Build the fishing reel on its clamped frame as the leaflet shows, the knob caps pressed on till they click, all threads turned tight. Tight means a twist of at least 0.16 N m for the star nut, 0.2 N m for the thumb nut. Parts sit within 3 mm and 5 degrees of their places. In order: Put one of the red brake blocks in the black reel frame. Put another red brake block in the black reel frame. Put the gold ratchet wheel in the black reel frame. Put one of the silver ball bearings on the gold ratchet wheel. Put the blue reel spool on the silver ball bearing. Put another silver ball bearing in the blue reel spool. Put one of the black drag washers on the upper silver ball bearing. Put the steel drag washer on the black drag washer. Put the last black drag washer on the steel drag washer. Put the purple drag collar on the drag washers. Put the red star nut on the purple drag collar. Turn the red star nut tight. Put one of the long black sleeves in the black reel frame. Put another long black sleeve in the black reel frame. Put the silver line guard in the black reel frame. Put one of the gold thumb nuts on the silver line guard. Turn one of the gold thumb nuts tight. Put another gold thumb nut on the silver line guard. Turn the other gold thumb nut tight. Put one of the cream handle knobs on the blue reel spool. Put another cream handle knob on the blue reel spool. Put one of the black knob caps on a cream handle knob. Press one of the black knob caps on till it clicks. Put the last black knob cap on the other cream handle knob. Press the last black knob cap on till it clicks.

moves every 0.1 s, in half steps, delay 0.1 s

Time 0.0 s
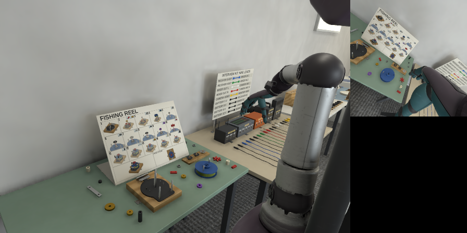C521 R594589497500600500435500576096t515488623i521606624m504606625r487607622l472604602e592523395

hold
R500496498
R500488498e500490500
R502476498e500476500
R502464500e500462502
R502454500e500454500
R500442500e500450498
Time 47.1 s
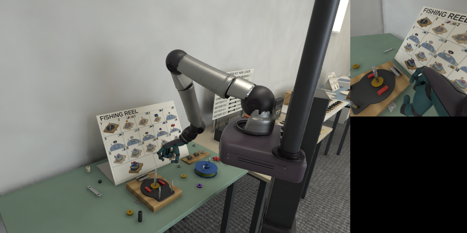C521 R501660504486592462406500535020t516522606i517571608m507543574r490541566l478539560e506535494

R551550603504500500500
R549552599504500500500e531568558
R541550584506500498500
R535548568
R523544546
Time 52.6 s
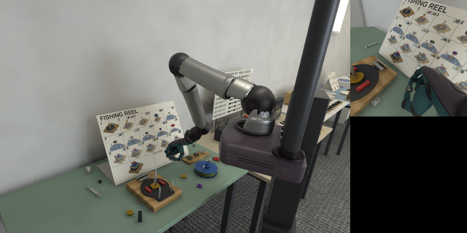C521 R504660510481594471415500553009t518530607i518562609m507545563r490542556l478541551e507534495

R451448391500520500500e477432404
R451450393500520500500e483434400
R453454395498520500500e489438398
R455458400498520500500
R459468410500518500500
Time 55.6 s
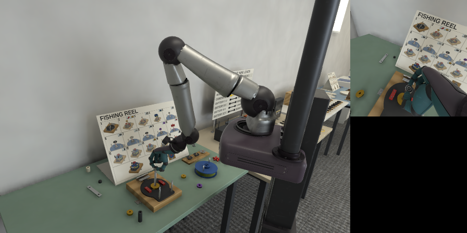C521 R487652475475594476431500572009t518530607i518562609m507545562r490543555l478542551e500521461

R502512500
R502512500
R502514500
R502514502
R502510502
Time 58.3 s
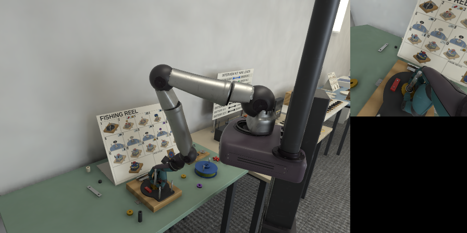C521 R487674475475594476431500572016t517526607i518567608m507545563r490543556l478541551e493545462

Rt500498499i499503499r500499505l500499504
R502496502t500501499m500500506r500499503l501498504
R504476500m500500505r500501504l500499504
R504454500m500499505r500500504l501499504
R502428500
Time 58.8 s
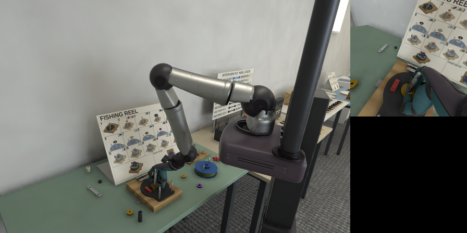C521 R487671475475594476431500572018t517524606i517570607m507544573r490541563l479539558e493541462

R502410502r500500502e526404490
R502398502e536390486
R504394502r500499501
R502400500r500499501
R502410500
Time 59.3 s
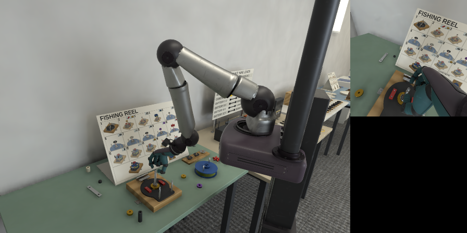C521 R487649475475594476431500572017t517524606i517570607m507543574r490540565l479539559e501518460

R502424500
R504438502
R504462500
R502482502
hold
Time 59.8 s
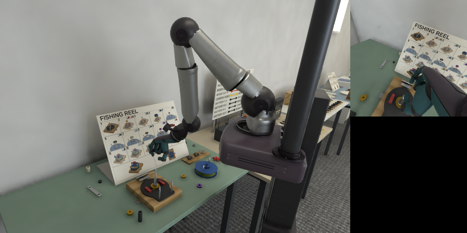C521 R487638475475594476431500572017t517524606i517570607m507543574r490540566l479539559e510505459

R502498502
hold
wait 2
Rt500499501i500501502m500500501
Rt501494509i500508511m499501512
Rt501482517i501521517m498515535
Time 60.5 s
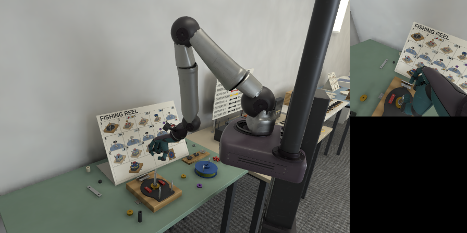C521 R487637475475594476431500572019t517524607i517571609m507543575r490540566l479539559e510504459

Rt501471515i505529513m499537546
Rt498472507i505524504m501557535
Ri505512499m502546514
Rt498492498i503504499m501527501
Rt499497499
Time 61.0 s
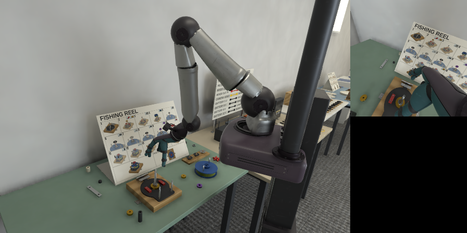C521 R487637475475594476431500572096t516490624i522605624m506601626r490540566l479539559e510504459

hold
hold
Rt500502501i500499501m500498500
R502498500t500517501i500484501m500487500
R502496500t500516501i500485501
Rt500512500i500489499m500488500
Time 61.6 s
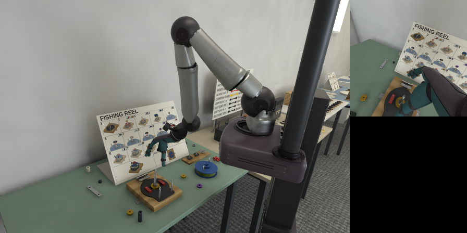C521 R487637475475594476431500572080t515499624i523592626m506596625r490540566l479539559e510504459

Rt500506500i500490499m500488500
Rt500500498i500494500m500489500
Rt500502498i500495500m500495500
Rt500499500i500497500
Rt500505500i500495500m500497500r500500499l500501499
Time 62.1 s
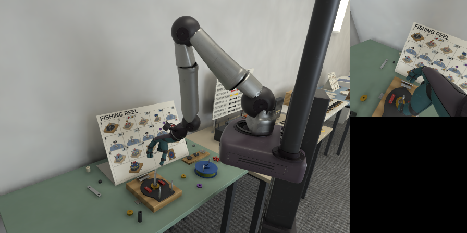C521 R487637475475594476431500572063t515506624i523583625m506584625r490540566l479539559e510504458

Rt500505500i500500501m500499500r500500501l500500501
Rt500504500i500501500r500500501l500500501
R504500506502500500500i500501500m500499500
R506504524506496502500t500502500m501500500
R509512552514492502500m501500500
